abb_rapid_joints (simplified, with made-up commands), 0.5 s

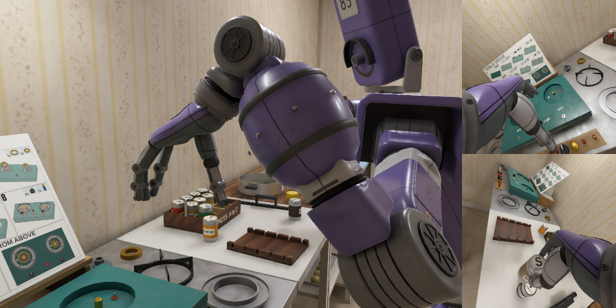R joints 121 106 -90 135 106 -60 -22, 329 -300 1019, 0 0 -100, 67 74 0, 25, tips 15 18 125, 15 73 125, 7 44 65, -10 41 57. L joints 29 71 46 117 80 -106 13, 369 442 1146, 0 0 -100, -100 0 0, 96, tips 15 12 123, 21 -106 124, 4 -106 125, -13 -107 122. Torso joints 431. Base. Camera 124 882 1292, 36 -92 -17, -93 -36 -1
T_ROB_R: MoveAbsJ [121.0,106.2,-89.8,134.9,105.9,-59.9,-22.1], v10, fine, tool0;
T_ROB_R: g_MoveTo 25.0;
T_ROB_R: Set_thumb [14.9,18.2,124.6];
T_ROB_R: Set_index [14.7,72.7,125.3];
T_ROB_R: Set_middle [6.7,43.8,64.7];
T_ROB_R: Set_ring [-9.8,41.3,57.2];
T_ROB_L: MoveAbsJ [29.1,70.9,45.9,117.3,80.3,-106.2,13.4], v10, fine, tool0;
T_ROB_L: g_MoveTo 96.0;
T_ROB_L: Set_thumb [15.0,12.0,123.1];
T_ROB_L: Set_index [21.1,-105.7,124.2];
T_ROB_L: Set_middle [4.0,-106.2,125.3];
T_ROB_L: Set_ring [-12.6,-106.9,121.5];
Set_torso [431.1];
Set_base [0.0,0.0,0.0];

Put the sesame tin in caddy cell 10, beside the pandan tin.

T_ROB_R: MoveAbsJ [119.8,83.1,-86.4,124.9,95.3,-58.7,-0.5], v300, fine, tool0;
T_ROB_R: g_MoveTo 10.5;
T_ROB_R: Set_thumb [15.9,34.2,121.6];
T_ROB_R: Set_index [17.0,55.7,121.4];
T_ROB_R: Set_middle [6.7,44.8,62.9];
T_ROB_R: Set_ring [-9.8,42.4,56.2];
T_ROB_L: MoveAbsJ [29.0,70.7,45.9,117.3,80.1,-106.1,13.4], v10, fine, tool0;
Set_torso [432.0];
Set_base [0.0,0.1,0.0];
